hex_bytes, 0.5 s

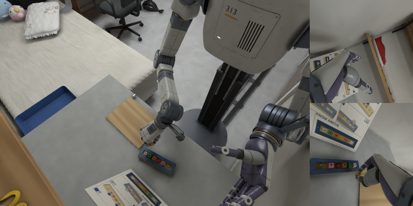R -40 780 268, -1 100 0, -89 -1 -46, 3, tips 18 33 124, 17 58 126, 7 45 63, -10 43 56, -22 42 50. L 127 385 55, -97 -14 -18, -14 -26 95, 96, tips 15 12 123, 21 -106 124, 4 -106 125, -13 -107 122, -28 -104 102. Base. Camera 1642, -3 85 53, 100 3 0

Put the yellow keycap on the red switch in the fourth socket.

A3B83E80D7F58053AAFFF800800800800800800800800800800800800800800800800800800800800800000800800800800800800800800800800800800800800800800800800
